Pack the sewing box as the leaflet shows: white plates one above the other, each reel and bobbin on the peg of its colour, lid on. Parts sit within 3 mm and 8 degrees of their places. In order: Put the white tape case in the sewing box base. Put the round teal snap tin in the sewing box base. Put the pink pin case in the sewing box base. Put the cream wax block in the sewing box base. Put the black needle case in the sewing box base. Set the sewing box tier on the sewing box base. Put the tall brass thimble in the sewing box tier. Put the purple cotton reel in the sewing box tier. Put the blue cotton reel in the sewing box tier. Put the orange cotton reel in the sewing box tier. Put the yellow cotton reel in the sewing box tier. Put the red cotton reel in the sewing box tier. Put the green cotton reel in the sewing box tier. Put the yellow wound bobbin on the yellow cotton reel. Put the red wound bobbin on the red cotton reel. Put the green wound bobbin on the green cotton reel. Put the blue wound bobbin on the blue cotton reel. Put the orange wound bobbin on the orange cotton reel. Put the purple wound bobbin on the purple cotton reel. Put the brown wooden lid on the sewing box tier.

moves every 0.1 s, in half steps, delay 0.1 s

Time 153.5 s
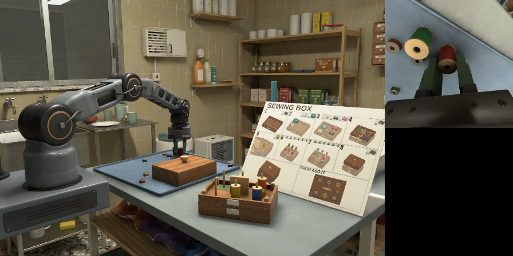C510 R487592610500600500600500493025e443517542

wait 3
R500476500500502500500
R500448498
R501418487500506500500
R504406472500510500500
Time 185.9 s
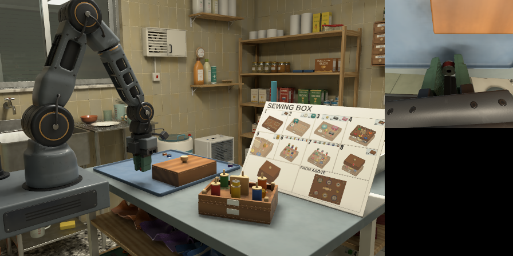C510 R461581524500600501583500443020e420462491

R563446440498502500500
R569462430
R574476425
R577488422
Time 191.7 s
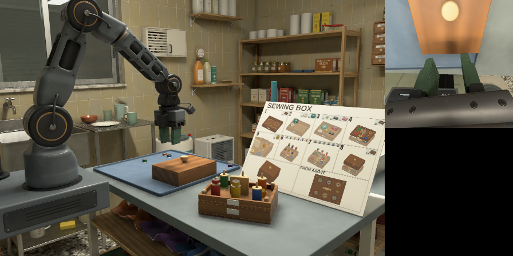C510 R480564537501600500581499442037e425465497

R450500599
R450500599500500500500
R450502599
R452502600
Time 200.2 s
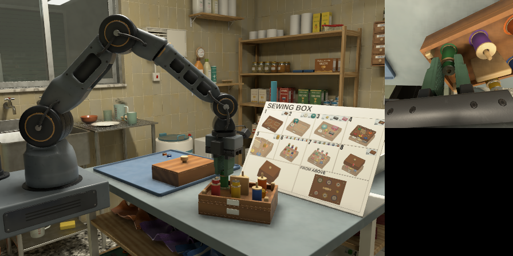C510 R524578485501600500581500441027e455479481

hold
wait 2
R498476502
R496454509500502500500
R486444538500504500500
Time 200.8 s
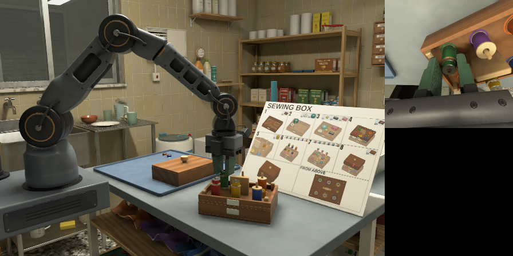C510 R524575486501600500581499441027e453477481

R474450569500504502500
R464462591500504500500
R462478598500504500500
R461490603500504500500
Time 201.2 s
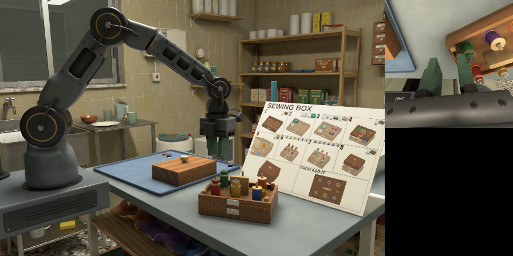C510 R518565501501600500579499439027e445472488

R461498604500506502500
R459500605
R459500605502504500500
R461500603502506500500
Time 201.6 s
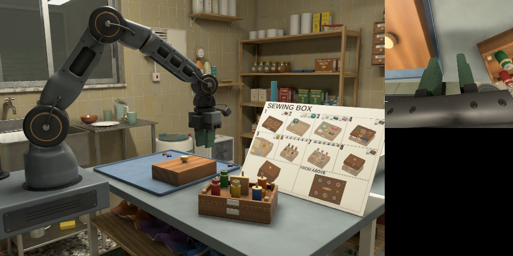C510 R510565523500600500577500436027e442472496

R461500603500506500500
R461500604500504500500
R461500604500504500500
R461500604502504500500
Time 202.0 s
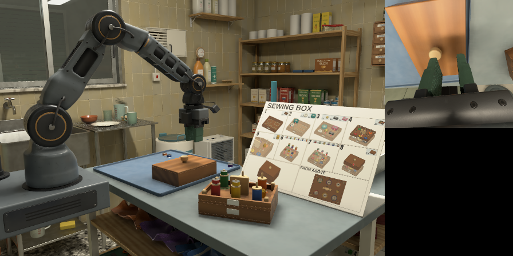C510 R501564546501600500574499433027e439474505

R461500604502504500500
R461502603500504502500
R461500604500506502500
R461500603502506500500
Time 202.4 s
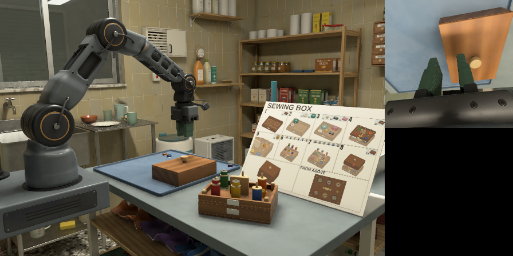C510 R492565568500600499572500431027e438478515

R461502603502504500500
R461506603500504500500
R463512602500504500500
R463524602502504500500
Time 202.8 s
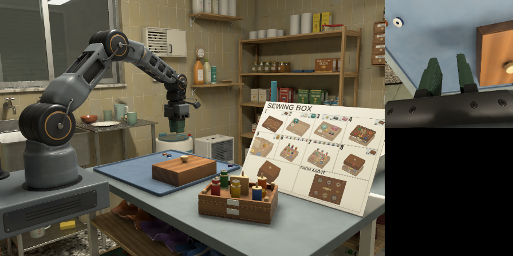C510 R484565590500600499569499428027e437487528

R465538595502504500500
R471558582500506500500
R475574567500506500500
R486574540
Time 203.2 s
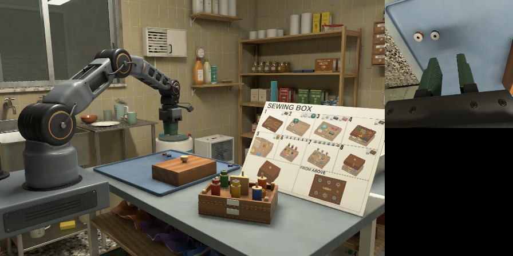C510 R476575609500600499566499425027e436503540

R493562516502502500500
R500536502
hold
hold
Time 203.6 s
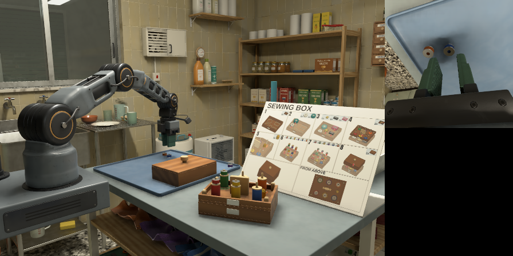C510 R475586613500600500565499424027e437508542

hold
hold
R500514500
R500528500
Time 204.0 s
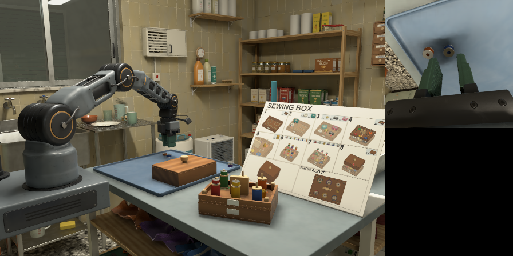C510 R475587613500600500565500424027e437508542

R500540500
R500544500
R500540498
R500532498
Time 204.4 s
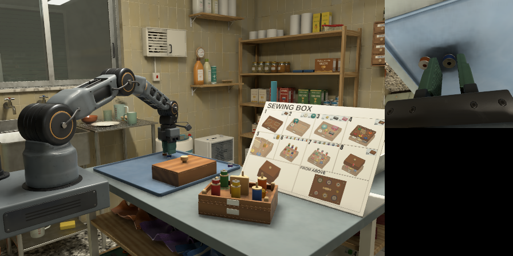C510 R475596613500600500565500424027e438513544

R500516500
hold
hold
R500500500500502500490
hold
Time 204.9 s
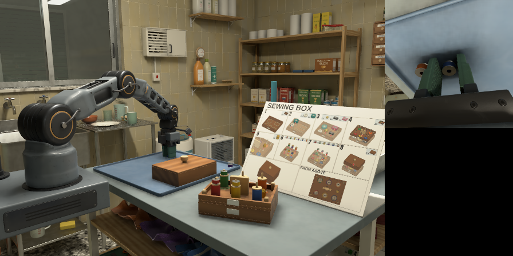C510 R475598613500600500565500424027e438514544

hold
hold
hold
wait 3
R500476500
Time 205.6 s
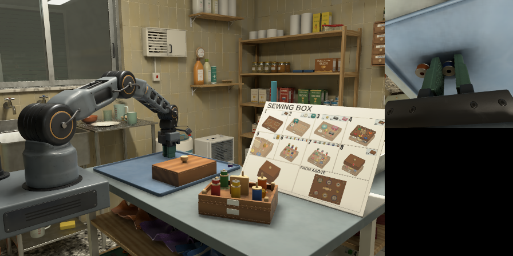C510 R475598613500600500565500424020e438514544

R502450498
R505424487500498500500
R512412471
R522412450500498500500
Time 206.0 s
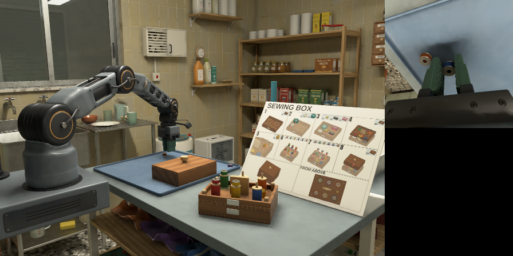C510 R475586611501600500565500424020e437504540

R529426433
R535444417
R540462408498498502500
R544478401
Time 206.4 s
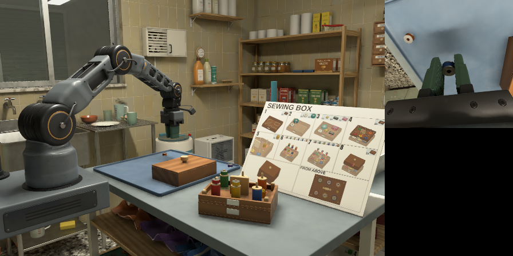C510 R482571596501600501566500425020e438489529

R544490399500498500500
R544496399
R544498401498498500500
R544500401498498500500
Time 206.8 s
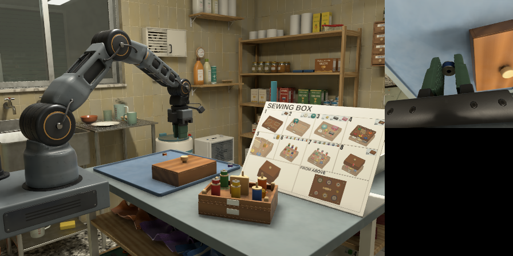C510 R492569574500600501567500426020e440481517

R544500399
R542500399
R542500401500498500500
R544500401
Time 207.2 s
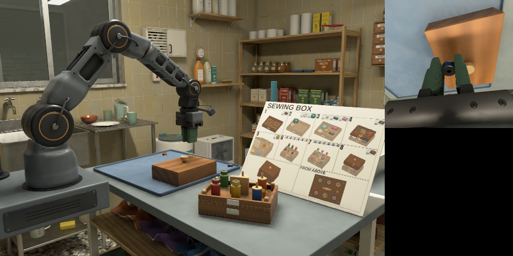C510 R501569553500600501568500427020e443477507

R544500399
R544500399498498498500
R544500401
R545500403500498500500
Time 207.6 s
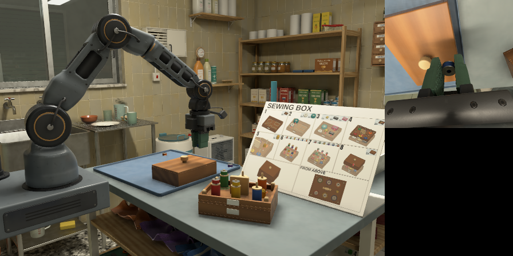C510 R510569531500600500569500428020e446475498

R544500401500498500500
R544500399
R542498401
R544500399500498500500
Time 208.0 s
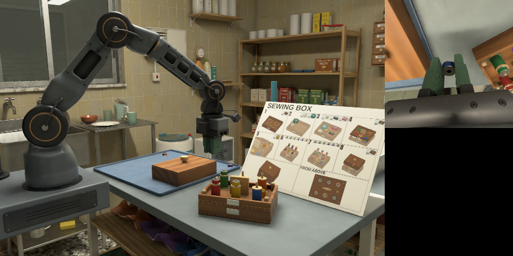C510 R520569509500600501570500429020e450476489

R544500401
R544500401498498500500
R544500401
R544500399500498498500
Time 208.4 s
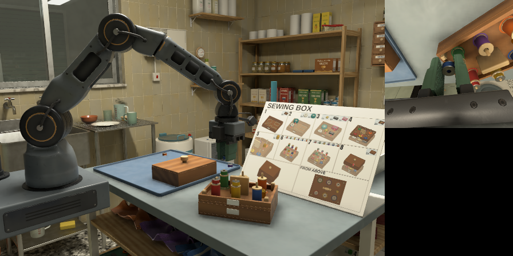C510 R529569488500600500571500430020e456480481

R544500401500498498500
R543500403
R541504407
R533514423500498500500
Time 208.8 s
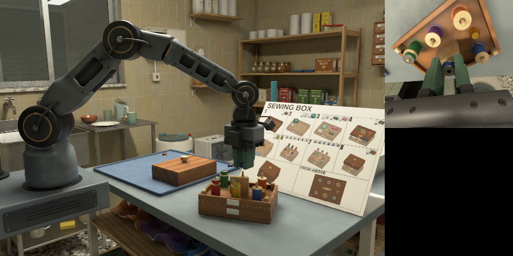C510 R539569467500600500572500430020e462487472

R523520446
R513514473
hold
R500500500
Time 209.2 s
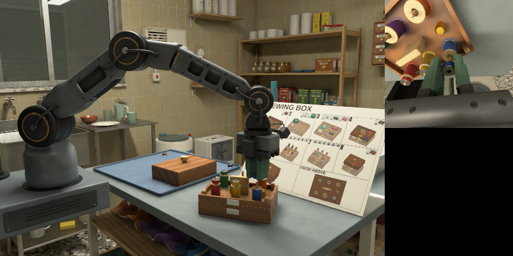C510 R543572457500600501573500431020e465491468

hold
hold
hold
R498502500
R498506500
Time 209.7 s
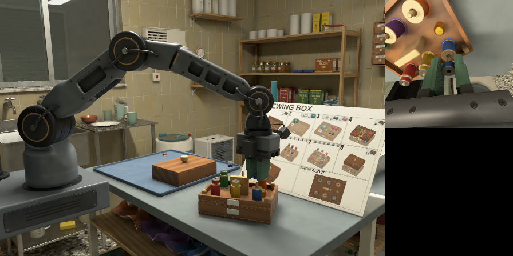C510 R543572457500600500572500431020e465491468

R500510500
R500514500
R500514500
R500512500
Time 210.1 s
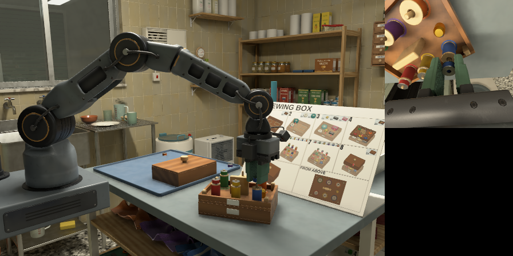C510 R543575457500600500572500431020e465492468

R500512500
R500512500
R500512500
R500510500
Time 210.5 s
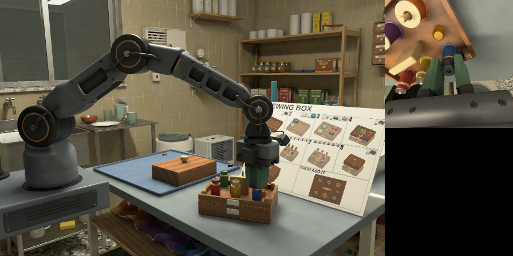C510 R543578457500600500572500431020e466493468

R500506500
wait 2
R500502500500500500510
R500502500500500500507
hold
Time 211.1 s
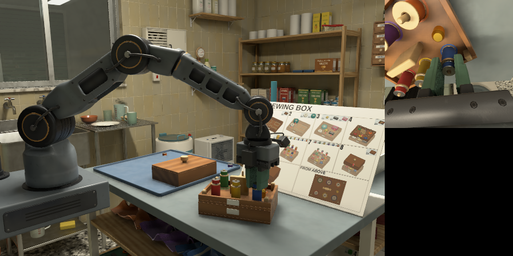C510 R543578457501600500572500431023e466493468

hold
hold
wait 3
R498476502
R495454507
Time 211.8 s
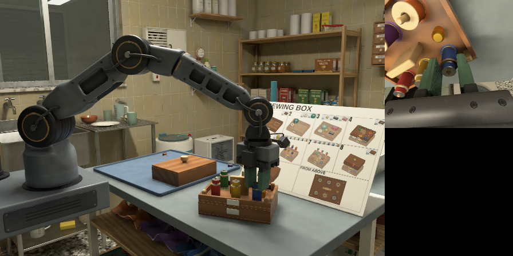C510 R543578457500600500572500431027e466492468

R485444534
R473448563500500500510
R463460586
R457476595
